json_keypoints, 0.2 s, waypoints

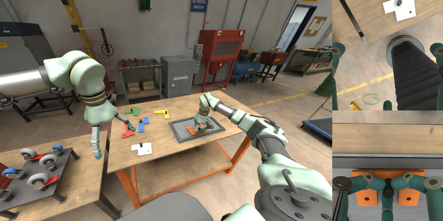R 503 -466 29, 2 0 -100, 58 82 1, 10, tips 0 -12 132, 12 7 132, -12 6 133. L 452 32 262, 0 0 -100, 0 -100 0, 142, tips 0 82 147, 71 -41 147, -71 -41 147. Base. Head -24 35. Camera 108 -39 582, 74 -34 -58, -41 -91 0
{"right": {"points": [500.8, -465.7, 148.7, 494.6, -477.8, 28.5, 512.1, -453.2, 29.0], "thumb": [0.0, -12.1, 131.8], "index": [12.0, 7.2, 132.2], "middle": [-11.6, 6.2, 132.5]}, "left": {"points": [452.1, 31.8, 381.6, 451.8, -49.0, 261.5, 451.7, 113.1, 261.8], "thumb": [0.0, 82.0, 146.6], "index": [71.1, -41.1, 146.5], "middle": [-71.1, -41.0, 146.5]}, "base": [0.0, 0.0, 0.000], "head": [-0.427, 0.619]}

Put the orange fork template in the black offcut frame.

{"right": {"points": [499.9, -465.9, 143.9, 497.0, -473.9, 23.8, 508.6, -457.6, 24.1], "thumb": [0.0, 4.7, 118.0], "index": [-11.9, -6.0, 109.3], "middle": [12.4, -6.9, 108.4]}, "left": {"points": [451.6, 32.1, 381.8, 451.4, -48.8, 261.7, 451.3, 113.3, 261.9]}}
